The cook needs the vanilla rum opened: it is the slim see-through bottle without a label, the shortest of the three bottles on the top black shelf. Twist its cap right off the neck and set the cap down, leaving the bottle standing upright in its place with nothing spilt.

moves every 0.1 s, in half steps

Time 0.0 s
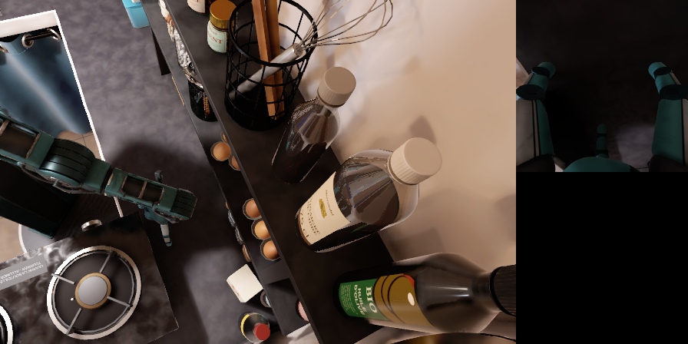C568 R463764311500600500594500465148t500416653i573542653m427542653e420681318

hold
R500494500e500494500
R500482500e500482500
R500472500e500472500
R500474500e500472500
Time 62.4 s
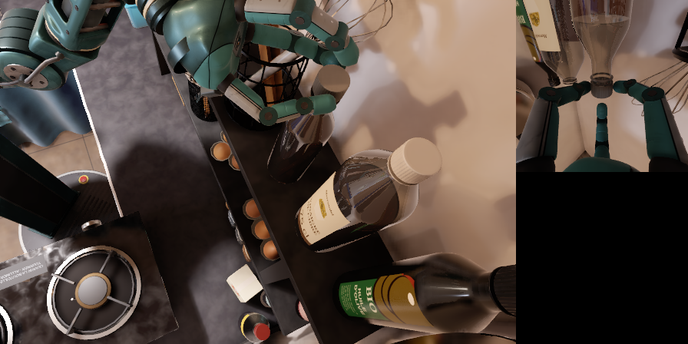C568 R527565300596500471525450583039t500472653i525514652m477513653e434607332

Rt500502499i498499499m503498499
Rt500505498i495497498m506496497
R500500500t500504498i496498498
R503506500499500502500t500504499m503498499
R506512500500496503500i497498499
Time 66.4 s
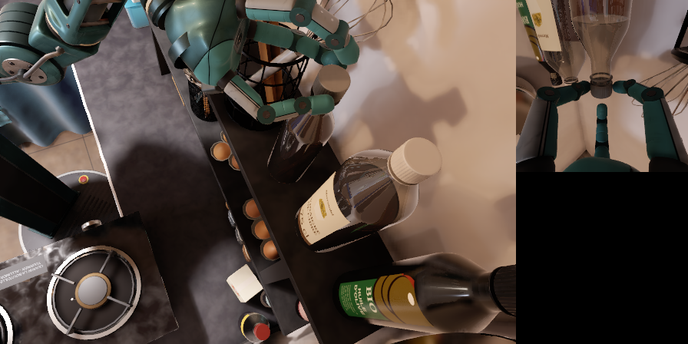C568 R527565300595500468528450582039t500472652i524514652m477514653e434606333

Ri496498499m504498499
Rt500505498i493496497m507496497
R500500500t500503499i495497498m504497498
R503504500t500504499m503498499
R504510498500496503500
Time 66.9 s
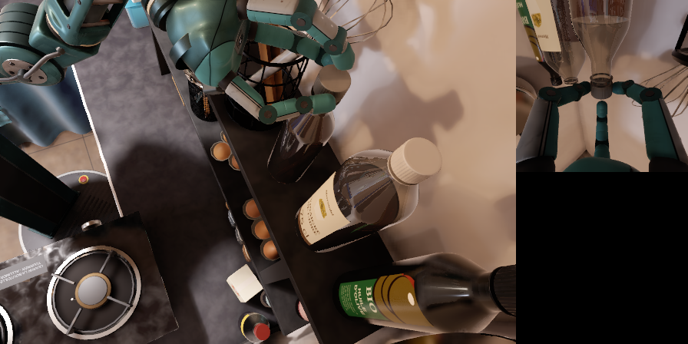C568 R527565300595500468527450582032t500473652i522513652m482510650e434606333

R504510495500480503500
R504508493500460503500t500504499i495497499
R503508487502440501500t500505498i494497498m502499499
R505510486502428501500t500506498i493496498m503499499
R505510486499424502500i493496497
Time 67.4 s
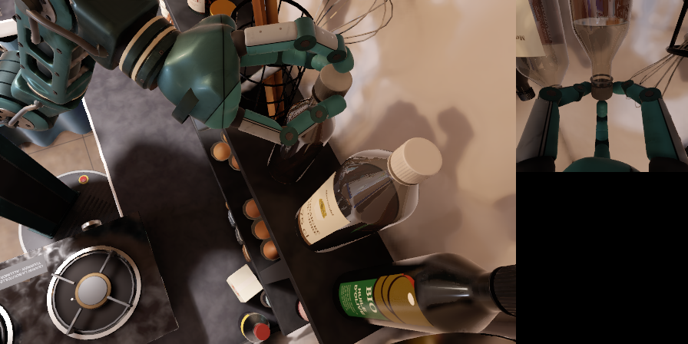C568 R527565299599500514488450585029t500474652i522512652m484509650e433612317

R505508488499426502500m502499499
R505508491500440503500
R505508494502454501500t500505498
R505504497500466500500t500504499i494496498m499501501
R503498497500482500500
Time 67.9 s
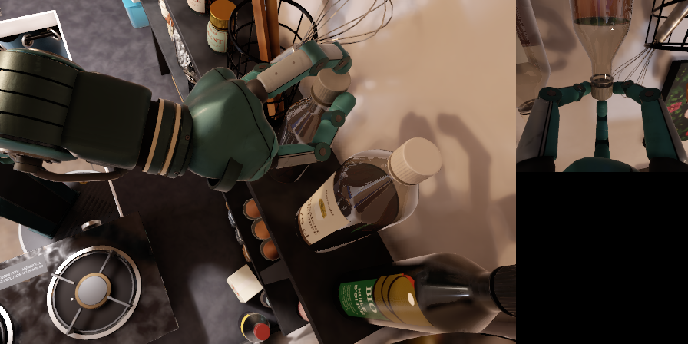C568 R527565299583500556452450572029t500474652i522512652m485509649e424598301

R500492500500494500500
R499486502t500503499i497498499m497502501
R499486502
hold
hold
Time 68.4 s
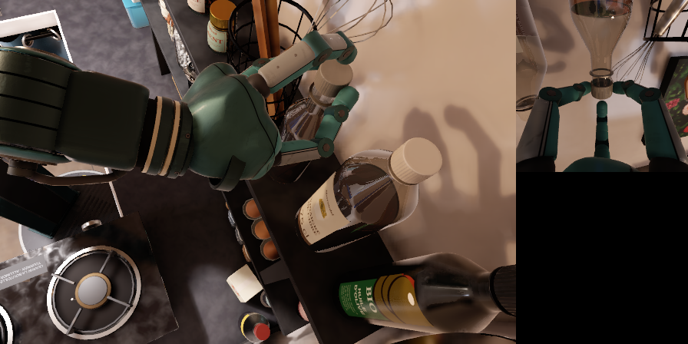C568 R527563299582500557451450571032t500474652i522513652m482510651e421592302

hold
hold
hold
hold
R502498501
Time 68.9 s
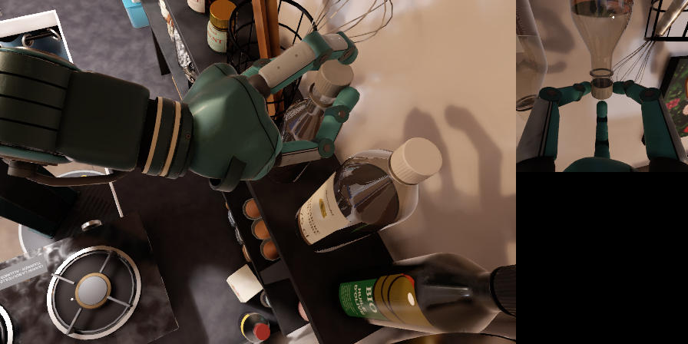C568 R527563299582500557451450571032t500474652i522513652m482510651e422592302

R501498498
hold
hold
hold
R502490501501502498500e488472508
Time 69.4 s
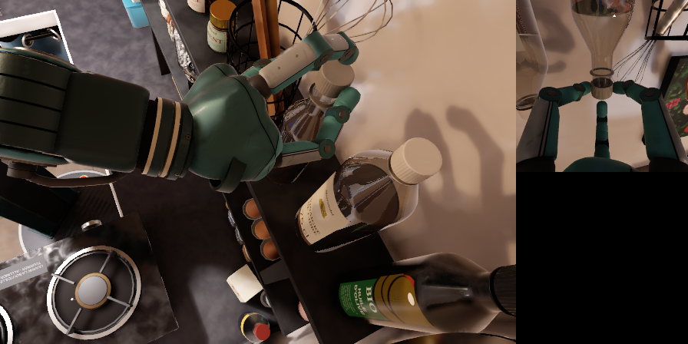C568 R527563299582500557451450571032t500474652i522513652m482510651e420590302

R499482502501504498500e469438518
R494478500500506497500
R493480496500508497500
R495490496
R501496498500504500500
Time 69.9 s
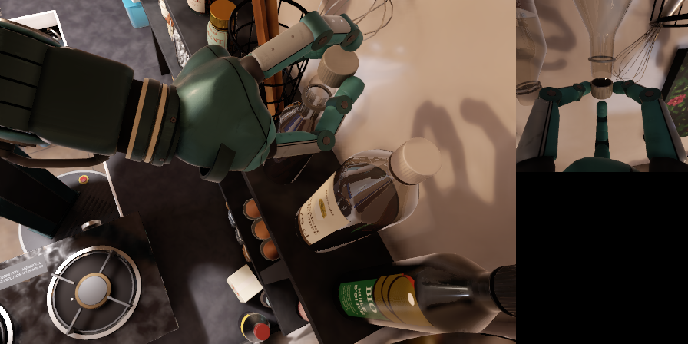C568 R526558298585498553454450573032t500474652i522513652m482510651e414578305

hold
hold
R500502500
hold
hold
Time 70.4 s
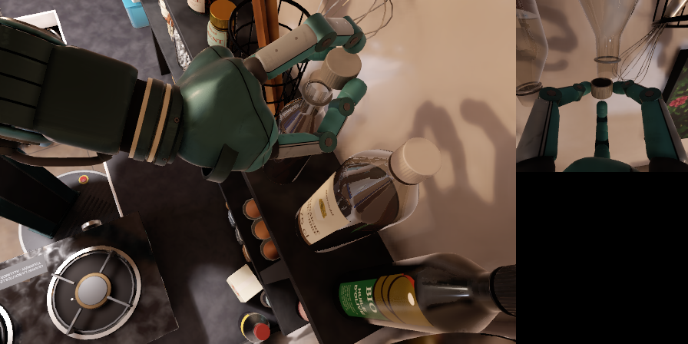C568 R526558298585498552454450574032t500474652i522513652m482510651e414577306

hold
hold
hold
hold
hold
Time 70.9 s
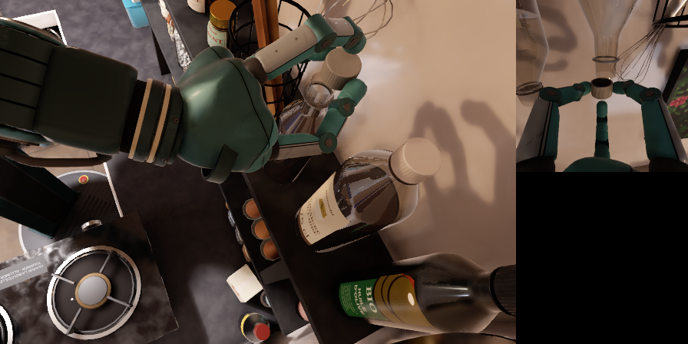C568 R526558298585498552454450574032t500474652i522513652m482510651e414577306

hold
hold
hold
hold
hold
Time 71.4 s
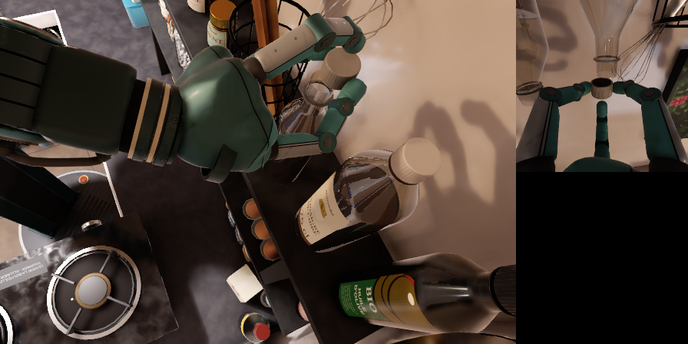C568 R526558298585498552454450574032t500474652i522513652m482510651e414577306

hold
hold
hold
hold
hold
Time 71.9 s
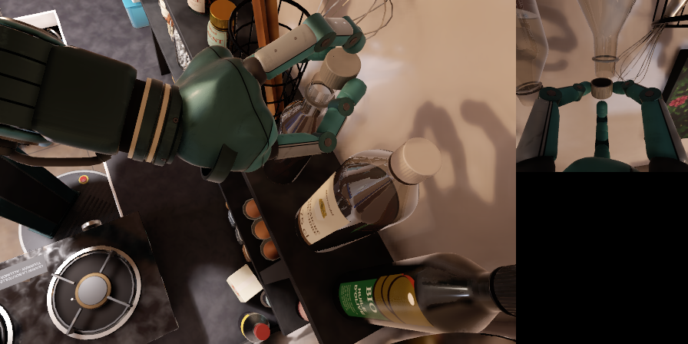C568 R526558298585498552454450574032t500474652i522513652m482510651e414577306

hold
hold
hold
R500496503497500503500
R500492503493504505500e527538494
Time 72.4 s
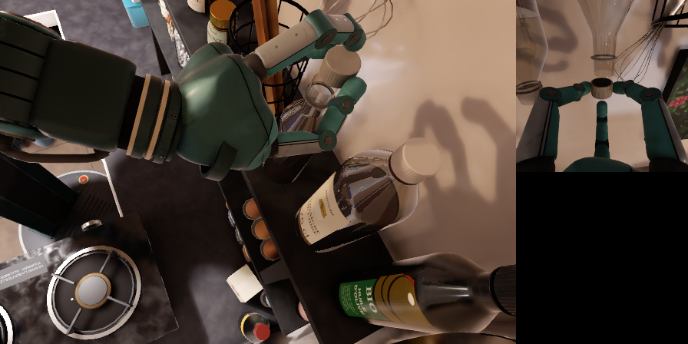C568 R526558298585499552455450574032t500474652i522513652m482510651e415579305

R500492503492506503500e528542495
R497494500492508503500e527546497
R490496496495512503500
R478498494496516502500
R465502491497520500500
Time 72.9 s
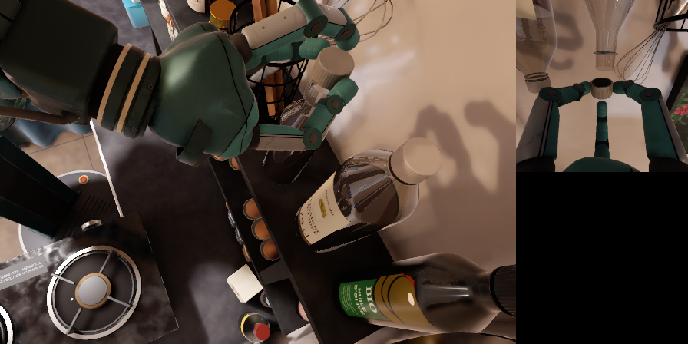C568 R523557297591506541466454582032t500474652i522513652m482510651e423593304

R455504490501526498500
R444508488505530497500i496497498
R435516489507530495500i495496498m501499500
R442542497505522497500t500504499i495496498
R455568506504512501500t500505498i494496497m503498499
